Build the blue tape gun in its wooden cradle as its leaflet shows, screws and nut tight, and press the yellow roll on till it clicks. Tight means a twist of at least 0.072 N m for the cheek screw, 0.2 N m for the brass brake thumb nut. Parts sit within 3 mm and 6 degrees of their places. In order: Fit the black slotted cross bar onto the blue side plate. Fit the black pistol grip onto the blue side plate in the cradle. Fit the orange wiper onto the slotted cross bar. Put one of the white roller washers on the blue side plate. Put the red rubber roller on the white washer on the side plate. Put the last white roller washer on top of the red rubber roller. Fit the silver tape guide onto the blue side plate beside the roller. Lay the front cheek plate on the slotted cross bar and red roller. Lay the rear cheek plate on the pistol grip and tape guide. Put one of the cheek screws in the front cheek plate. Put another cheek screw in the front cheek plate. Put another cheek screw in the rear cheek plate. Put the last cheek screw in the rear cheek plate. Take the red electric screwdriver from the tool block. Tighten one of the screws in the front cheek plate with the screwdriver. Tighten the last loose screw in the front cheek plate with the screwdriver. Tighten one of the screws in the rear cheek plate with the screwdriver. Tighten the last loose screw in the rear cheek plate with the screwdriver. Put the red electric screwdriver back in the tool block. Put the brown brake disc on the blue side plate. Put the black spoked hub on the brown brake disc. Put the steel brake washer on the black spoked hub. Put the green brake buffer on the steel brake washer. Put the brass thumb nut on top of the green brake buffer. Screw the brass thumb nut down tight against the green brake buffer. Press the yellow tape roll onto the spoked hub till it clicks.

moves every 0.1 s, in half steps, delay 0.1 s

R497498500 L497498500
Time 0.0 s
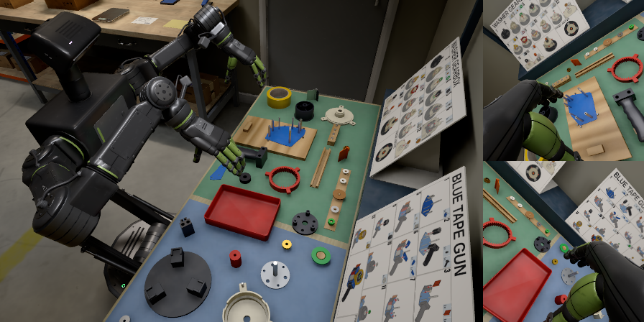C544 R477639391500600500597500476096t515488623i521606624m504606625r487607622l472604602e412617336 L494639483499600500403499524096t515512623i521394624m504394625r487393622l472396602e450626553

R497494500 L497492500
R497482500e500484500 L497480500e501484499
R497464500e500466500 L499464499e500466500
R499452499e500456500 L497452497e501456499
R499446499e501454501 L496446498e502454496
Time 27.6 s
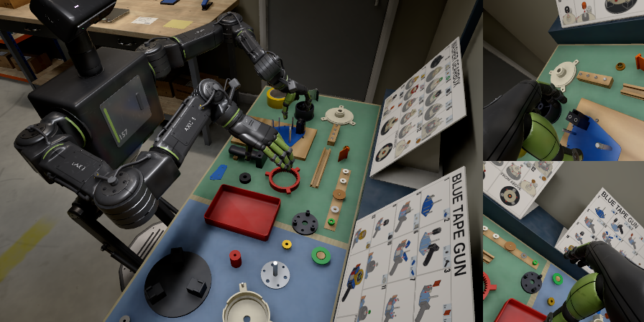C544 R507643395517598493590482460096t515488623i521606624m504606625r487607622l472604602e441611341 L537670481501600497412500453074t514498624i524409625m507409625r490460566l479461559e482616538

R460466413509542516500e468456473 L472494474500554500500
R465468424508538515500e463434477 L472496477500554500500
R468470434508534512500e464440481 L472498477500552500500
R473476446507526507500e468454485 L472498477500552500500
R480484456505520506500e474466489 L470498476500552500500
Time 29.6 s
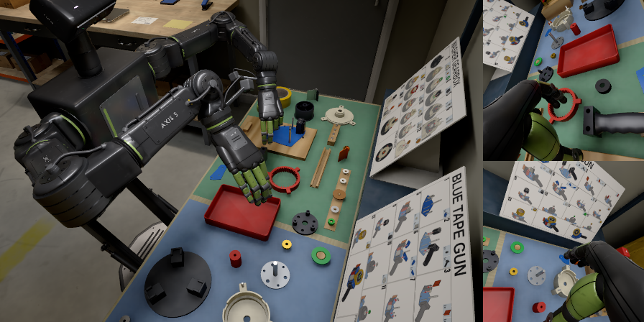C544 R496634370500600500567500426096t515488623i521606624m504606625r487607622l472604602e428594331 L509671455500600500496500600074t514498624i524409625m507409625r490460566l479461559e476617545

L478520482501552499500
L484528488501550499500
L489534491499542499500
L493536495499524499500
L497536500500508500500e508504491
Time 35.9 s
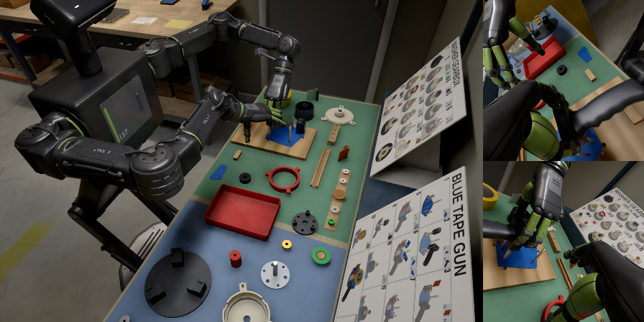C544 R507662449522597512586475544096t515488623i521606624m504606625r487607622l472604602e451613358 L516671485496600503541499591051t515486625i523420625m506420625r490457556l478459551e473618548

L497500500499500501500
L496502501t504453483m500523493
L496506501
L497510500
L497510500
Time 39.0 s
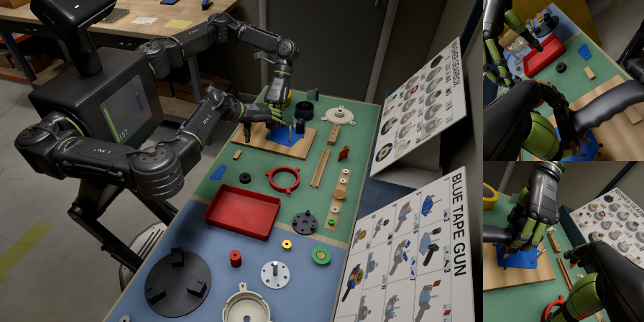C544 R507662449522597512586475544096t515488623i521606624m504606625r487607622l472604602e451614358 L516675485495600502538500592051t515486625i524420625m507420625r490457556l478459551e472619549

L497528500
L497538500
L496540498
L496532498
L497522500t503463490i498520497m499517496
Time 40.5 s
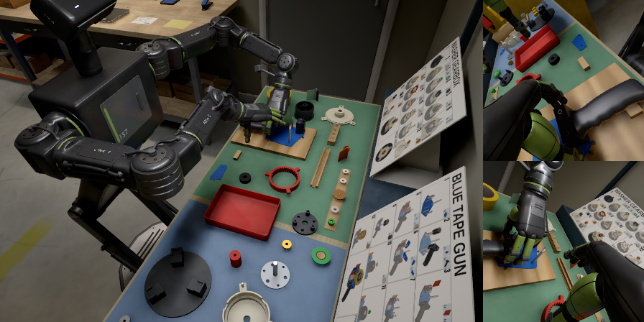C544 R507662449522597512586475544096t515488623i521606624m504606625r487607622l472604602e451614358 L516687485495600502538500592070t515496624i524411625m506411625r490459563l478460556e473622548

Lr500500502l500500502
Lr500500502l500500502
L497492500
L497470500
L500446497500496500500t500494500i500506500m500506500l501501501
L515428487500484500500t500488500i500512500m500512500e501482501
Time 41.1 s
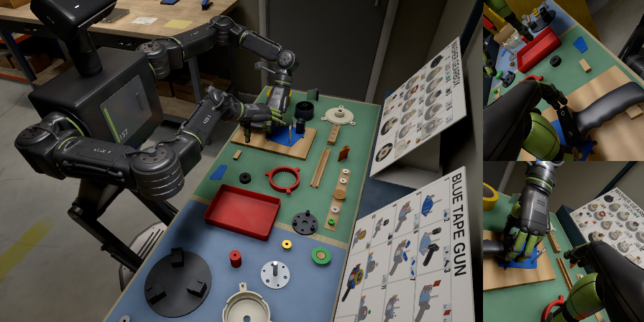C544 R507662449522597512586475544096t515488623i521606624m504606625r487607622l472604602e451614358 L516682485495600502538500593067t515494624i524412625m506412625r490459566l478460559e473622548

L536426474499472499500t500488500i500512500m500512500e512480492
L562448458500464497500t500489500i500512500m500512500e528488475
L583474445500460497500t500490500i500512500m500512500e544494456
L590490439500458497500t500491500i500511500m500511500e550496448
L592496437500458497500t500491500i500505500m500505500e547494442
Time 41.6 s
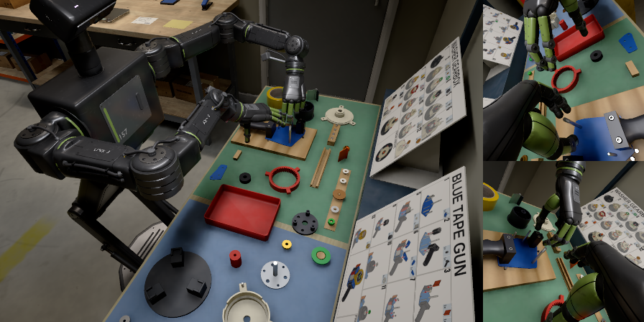C544 R507662449522597512586475544096t515488623i521606624m504606625r487607622l472604602e451614358 L532670476496600501509500600030t515477624i524432625m506432625r490459566l479461560e478618543

L591498440499458496500t500497500i500503500m500503500
L591496440499458496500i500501500m500501500
L591498440500458494500t500495499i499504499m500504499l500500499
L592500437500460494500t499500500i500501500m500501500l500499500
L587506441502462496500t500494498i500503499m500503499r500500499l500500499e538498410
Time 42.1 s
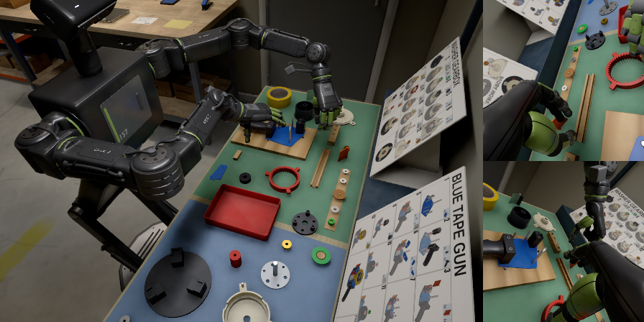C544 R507662449523597512586475544096t515488623i521606624m504606625r487607622l472604602e451614358 L558670460498600499470500595017t515470624i523438625m506438625r490459566l479461559e491617526

L577516448502462496500t500501500i500498500m500498500r500501500l500500501e533502414
L555532462500468494500e522512438
L531550478502476496500t500502501r500500501
L512552492
L500546497500496497500
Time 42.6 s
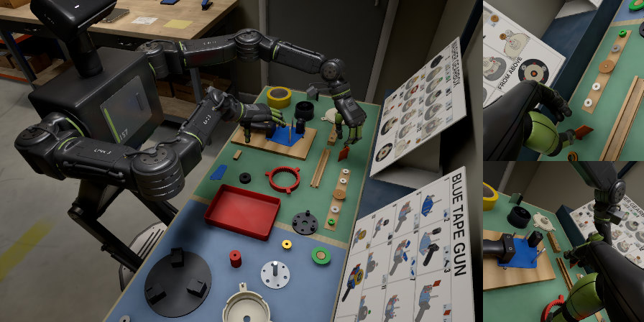C544 R507662449522597512586475544096t515488623i521606624m504606625r487607622l472604602e451614359 L574678449499600500445500583019t515470624i523436625m506436625r490460566l479461560e498619507

L497526500
hold
hold
hold
L494512500
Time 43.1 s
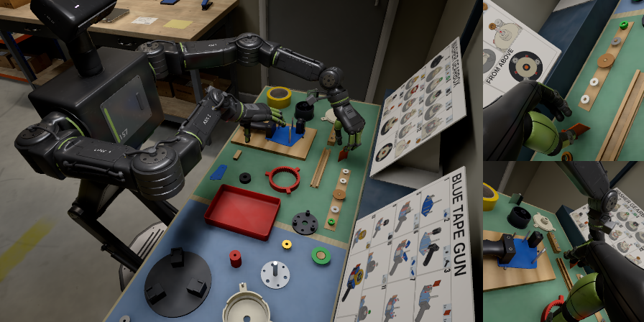C544 R507662449523597512586475544096t515488623i521606624m504606625r487607622l472604602e451613359 L574683449500600500444500583019t515470624i523436625m506436625r490460566l479461560e498622506

L493526501
L494528500
L496520498
L496512498
hold
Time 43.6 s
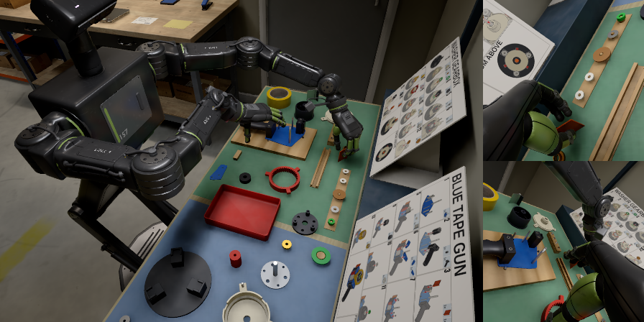C544 R507662449522597512586475544096t515488623i521606624m504606625r487607622l472604602e451613359 L574690449500600500444500583019t515470624i523436625m506436625r490460566l479461560e498625506

hold
Lt500495500i500504500m500504500
hold
Lt500495500i500504500m500504500
Lt500496500i500504500m500504500
Lt500496500i500504500m500504500
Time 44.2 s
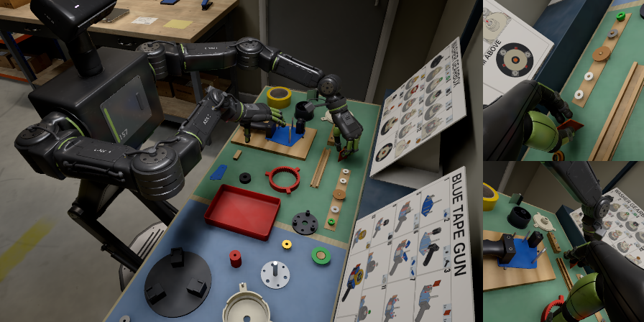C544 R507662449522597512586475544096t515488623i521606624m504606625r487607622l472604602e451613359 L574690449500600500444500583010t515465624i523440625m506440625r490460566l479461560e498626506

Lt500496500i500504500m500505500
Lt500496500i500504500m500505500
Lt500496500i500504500m500505500
L496494498t499500500i500505500m500504500
L496486498t500495498i500501499m500501499r500500499l500500499
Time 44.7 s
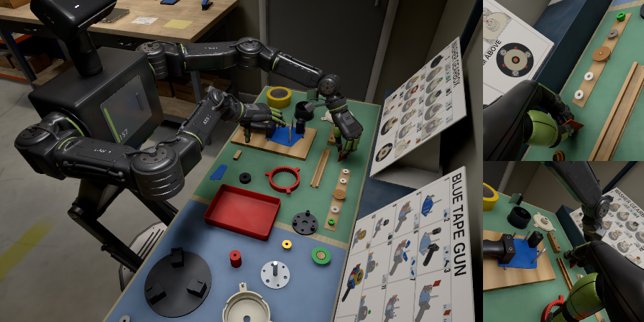C544 R507662449522597512586475544096t515488623i521606624m504606625r487607622l472604602e451613359 L574690449500600500444500583000t515461625i524446626m506447626r490460566l479461560e498626506

L496476498t501489496i499503498m500503497r500500497l500500498
L496464498t502483494i499504498m499505497l501500497
L494460500t501485495i499506498m499506497r500500497
L496472501t501487495m499507497r500500497l501499497
Li498507497r500500497
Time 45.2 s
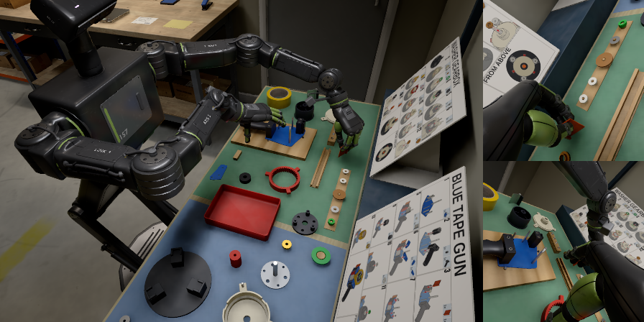C544 R507662449522597512586475544096t515488623i521606624m504606625r487607622l472604602e451613359 L574683449500600500444500583000t516458624i524446625m506446625r490460563l479461557e498623507

L497496500r500500497l500500498
Lr500500497l500500498
L496494498e500492494
L496474498r500499498l500499498
L496450498500498500500
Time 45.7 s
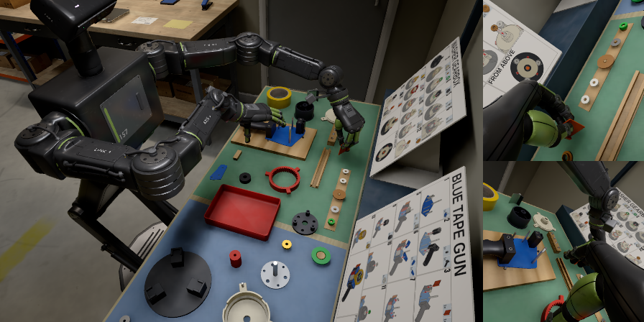C544 R507662449522597512586475544096t515488623i521606624m504606625r487607622l472604602e451613359 L574682449500600500444500583000t515459624i523446625m506447625r490460559l479460554e498621507

L496440501500488500500
L494438505500474500500r499499498l500499498
L491446508499460499500
L487454512499452499500e486452529
L483462517499450499500r500498499e484450525
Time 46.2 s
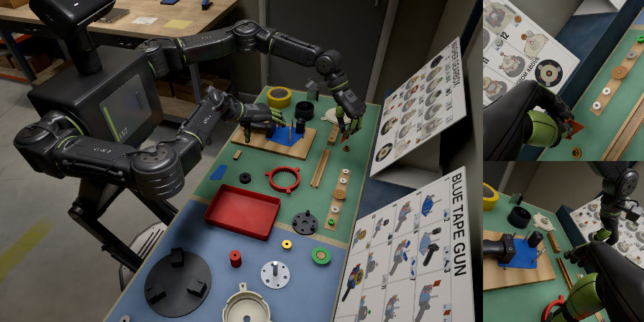C544 R507662449522597512586475544096t515488623i521606624m504606625r487607622l472604602e451613359 L573668450501600500430501571000t515459624i523446625m506447625r490458556l478459551e496612512

L480468523499448499500
L477476528499446499500
L476484530500448500500
L475490533500448500500
L474494534499446499500e491480508
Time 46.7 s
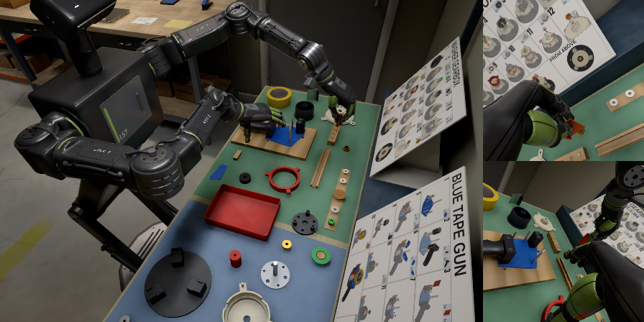C544 R507662449522597512586475544096t515488623i521606624m504606625r487607622l472604602e451613359 L568661457502600499405503531000t515459624i523446625m506447625r490457555l478458551e492601519

L474496534499446499500
L474496534500448500500
L473498532501448499500
L473498532501448499500e504508496
L474498531500448500500
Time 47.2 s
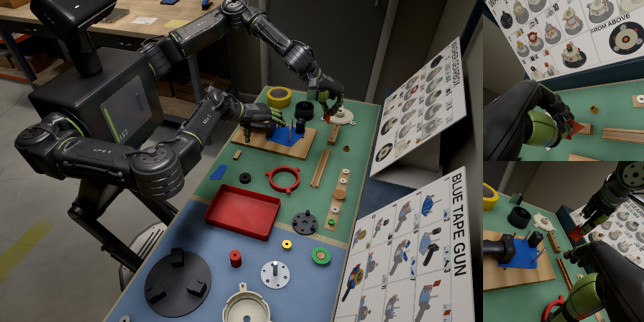C544 R507662449522597512586475544096t515488623i521606624m504606625r487607622l472604602e451614359 L562661467504600501402504481000t515459624i523446625m506447625r490457555l478458551e489597522

L474500534500448500500
L475500533501448499500
L474502531501448499500
L474504531503448500500
L474508531501448501500e508500482
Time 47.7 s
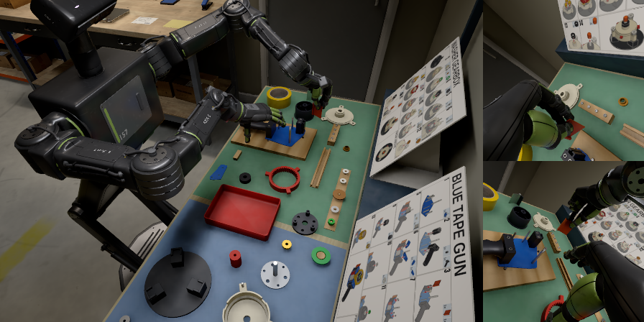C544 R507662449522597512586475544096t515488623i521606624m504606625r487607622l472604602e451614359 L556661476505600503422506437000t515459624i523446625m506447625r490457555l478458551e490598520

L479518527500448500500e511504477
L483526520501452499500
L490534509503468500500
L496534501
L497520500
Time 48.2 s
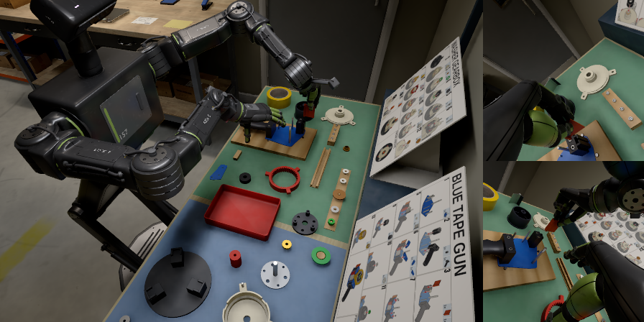C544 R507662449522597512586475544096t515488623i521606624m504606625r487607622l472604602e451614359 L551668483503600506456507411000t515459624i523446625m506447625r490457555l478458551e493601515

L497504500500500500500
hold
hold
L495500494500506497500
L492502491503510495500
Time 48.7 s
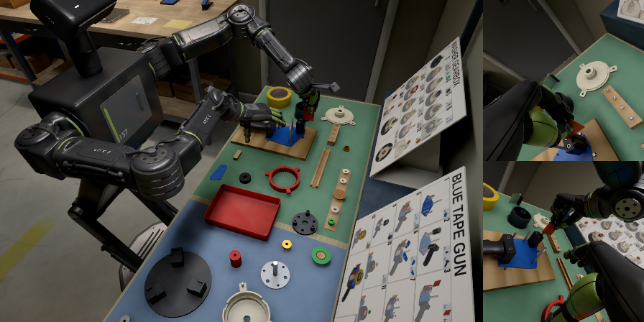C544 R507662449523597512586475544096t515488623i521606624m504606625r487607622l472604602e451614359 L551671483503600506456507410000t515459624i523446625m506447625r490457555l478458551e494602515

L493506495503508497500
L496508498
L497512500
L499510499
L499504499
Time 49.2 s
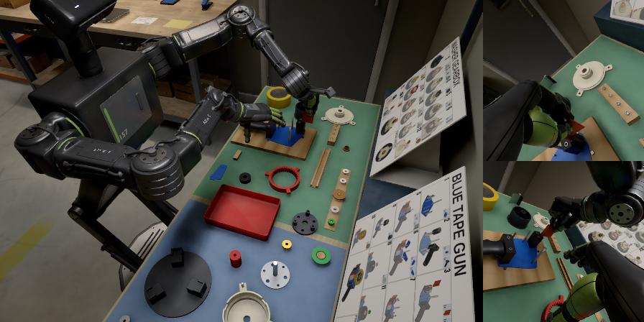C544 R507662449523597512586475544096t515488623i521606624m504606625r487607622l472604602e451614359 L551673482505600507452509413000t515459624i523446625m506447625r490457555l478458551e494603515

hold
hold
L496514498
L497530500
L497538500e506514489
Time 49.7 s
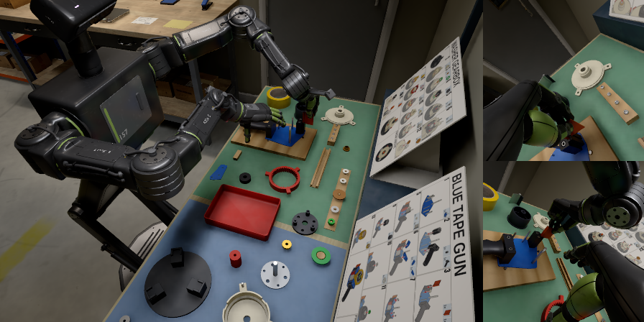C544 R507662449523597512586475544096t515488623i521606624m504606625r487607622l472604602e451614359 L551675482505600507452509413000t515459624i523446625m506447625r490457555l478458551e494604515

L497536497
L497532497
L497524500t501490497i499505498m500505497
L497510500t500497499i500502499m500502499
L497500500t500501500i500499500m500499500
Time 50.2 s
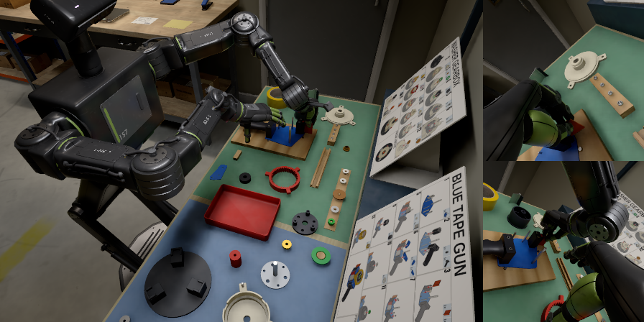C544 R507662449522597512586475544096t515488623i521606624m504606625r487607622l472604602e451614359 L551685482505600507452509413000t515459624i523446625m506447625r490457555l478458551e495608513

Lt500503500i500497500m500497500
Lt500505500i500495500m500495500
Lt500506500i500495500m500494500r500502504l500501504
Lt500504500i500497500m500496500r500501503l500501503
Lr500502506l501502505
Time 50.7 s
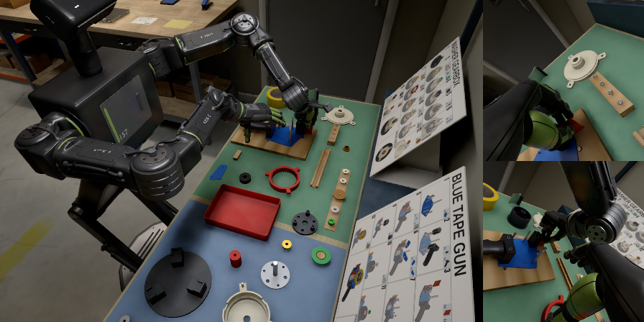C544 R507662449522597512586475544096t515488623i521606624m504606625r487607622l472604602e451614359 L551686482505600507452509413008t515464624i524441625m506442625r490457556l478459552e496608513

Ll500500503
Lr500500502l500500503
Lr500500502l500500502
Lr500500502
Ll501500501
R496498496 L497492500t500507500i500493500m500494500r500500502l501500501
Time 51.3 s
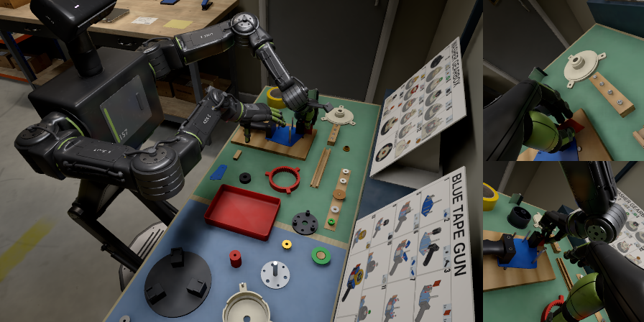C544 R507662449522597512586475544096t515488623i521606624m504606625r487607622l472604602e451614359 L551686482505600507452509413011t515466624i524440625m506440625r490459563l478460558e496608513

R490498477499508501500 L497472500t500513500i500488500m500488500r500500502
R481498455498518504500 L499450496499502499500t500511500l500501501
R473496433498526504500 L504434480499512499500
R468498419498532507500e478488458 L514428461499522501500e498466489
R467500409497536508500e474484453 L526448436500528503500
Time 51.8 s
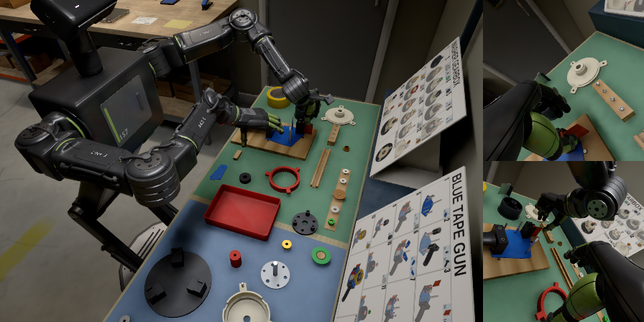C544 R504662440521597508591477534096t515488623i521606624m504606625r487607622l472604602e449613353 L552677480506600506449508414035t515478624i524429625m506428625r490459566l479461559e494605514

R466500404498538510500e472488453 L538474416498530504500
R466500402498538510500e469492453 L542492406497532503500
R466500402498538510500e466490453 L544494405497532503500
R465500403499538511500e462492451 L542496406497532503500
R462498403499538511500e460494455 L542498406497532503500
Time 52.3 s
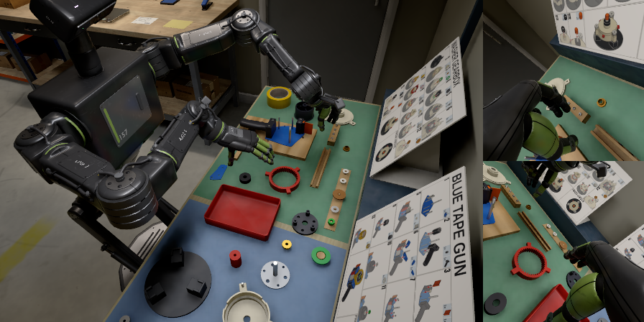C544 R495663414515599500599485500096t515488623i521606624m504606625r487607622l472604602e440610340 L562670459503600503427505432036t515479624i524428625m506428625r490459566l478461559e498602500

R462498403501538510500e455494452 L542506406497532503500
R465500403501538510500 L541516410497532503500
R467500409501536510500 L530542431499530501500
R469500417502532509500 L518564457497526500500
R473500428501528507500 L508570482497518500500
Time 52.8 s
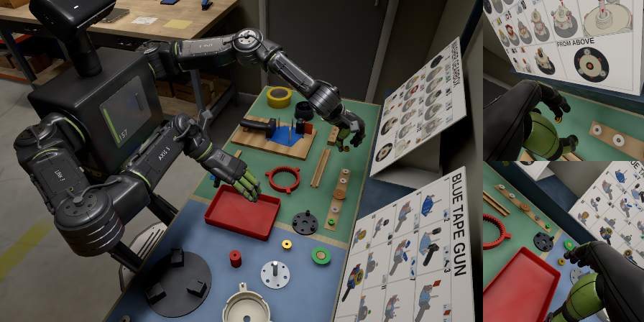C544 R486663388505600498594494466096t515488623i521606624m504606625r487607622l472604602e428610327 L573674435500600501410500456036t515479624i524428625m506428625r490459566l478461559e499610479

R475500439501526507500e463496474 L502564496
R482498452501520504500 L499554501
R485498462501514504500 L497542503
R491498478501508501500 L499522501
L499506501
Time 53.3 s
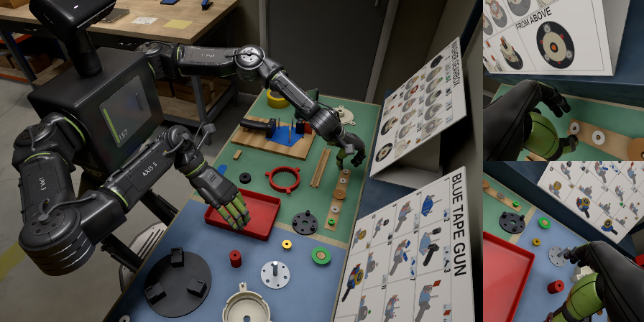C544 R480664372500600500585500447096t515488623i521606624m504606625r487607622l472604602e418610320 L575691433500600500407500463036t515479624i524428625m506428625r490459566l478461559e499620476

hold
hold
hold
hold
R498498504 L497496505
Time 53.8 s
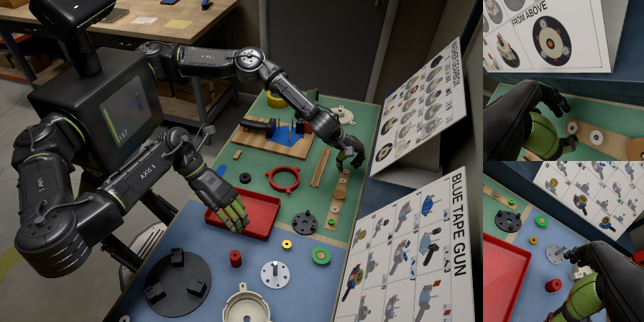C544 R480664371500600500584500446096t515488623i521606624m504606625r487607622l472604602e417610319 L575692433500600500407500463036t515479624i524428625m506428625r490459566l478461559e499621476

hold
L497498503
R499498501
hold
L497500500
L496510501
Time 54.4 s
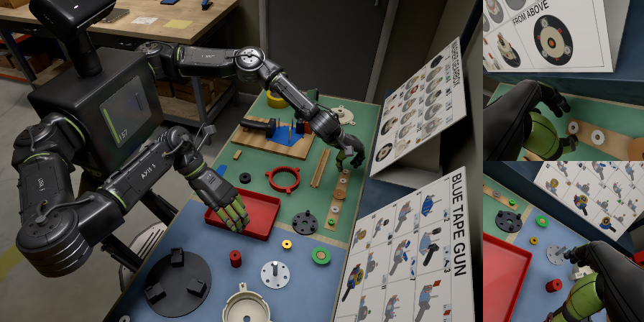C544 R480664371500600500584500446096t515488623i521606624m504606625r487607622l472604602e418610320 L575692433500600500407500463036t515479624i524428625m506428625r490459566l478461559e499621476

L494520502
L494522502e498512491
L496520501e498510486
L497510503
hold
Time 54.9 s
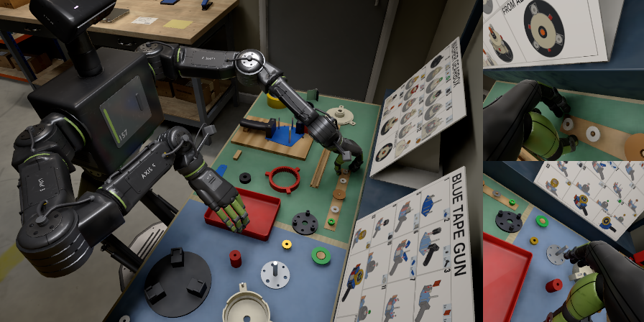C544 R480664371500600500584500446096t515488623i521606624m504606625r487607622l472604602e418610320 L575697433500600500407500463036t515479624i524428625m506428625r490459566l478461559e499623475

hold
Lt500495500i500504500m500504500
hold
Lt500495500i500504500m500504500
Lt500496500i500504500m500504500
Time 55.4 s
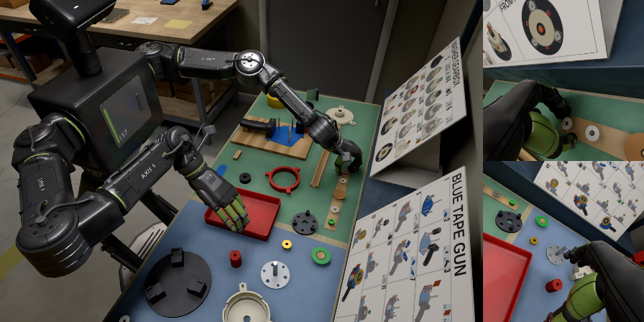C544 R480664371500600500584500446096t515488623i521606624m504606625r487607622l472604602e418610320 L574697433500600500407500463028t515474624i524432625m506431625r490459566l478461559e499623475

Lt500496500i500504500m500504500
Lt500496500i500504500m500504500
Lt500496500i500504500m500505500
Lt500496500i500504500m500505500
Lt500496500i500504500m500505500
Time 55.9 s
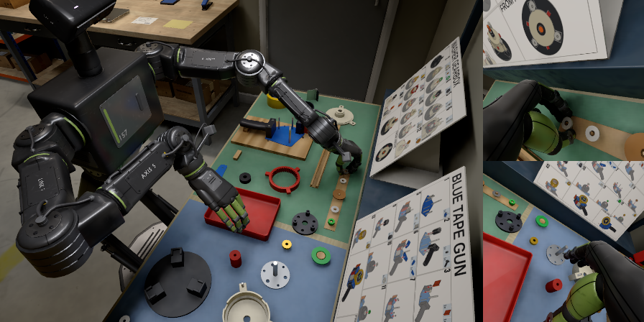C544 R480664371500600500584500446096t515488623i521606624m504606625r487607622l472604602e418610320 L574697433500600500407500463016t515469624i524438625m506438625r490459566l478461559e499623475

Lt500501500i500504500m500499500
Lt500496499i500501500m500501499
Lt500491497i499501499m500503498r500500497l501499498
L499496501t501492498m500503499
L499486501t501495499i499502499r500500497l501500497
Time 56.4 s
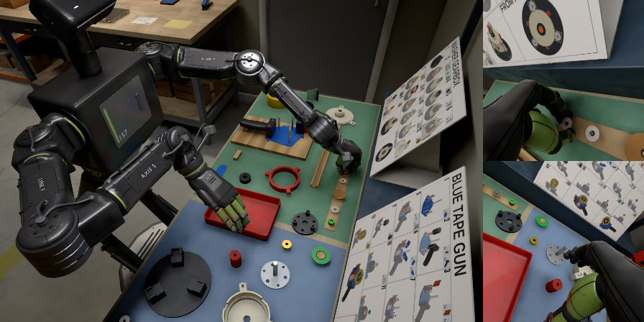C544 R480664371500600500584500446096t515488623i521606624m504606625r487607622l472604602e418610320 L575697433500600500407500463013t515467624i524439625m506439625r490459564l479461558e499623475

L496474501i500503499r500500497l500500498
L497464503t500495499m500504499l500500498
L497462503r500499498l500499498
L497472500m500503499r500499498
hold
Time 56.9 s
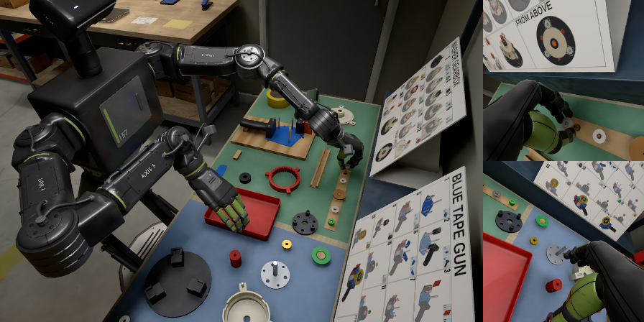C544 R480664371500600500584500446096t515488623i521606624m504606625r487607622l472604602e418610320 L575690433500600500407500463014t515468624i524439625m506439625r490459560l479460555e499619477

Ll500500499
Lt500493499
Lm500503499
Lt500493498
R501498513499498499500 L497484503r499499499
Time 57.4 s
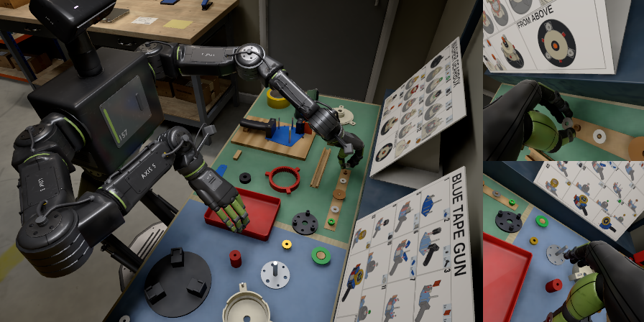C544 R480664371500600500584500446096t515488623i521606624m504606625r487607622l472604602e418610320 L575690433500600500407500463013t515467625i524439625m506439625r490458559l479460553e499619477

R508496533496492496500 L497464503m500504498
R518496556495488491500 L497440505500498500500l500499499
R524496575492484488500e560494546 L492422512500494500500i499503499r500500499
R529496587492480485500 L480422529500488500500e498448528
R531494595494478484500 L464438553500482500500
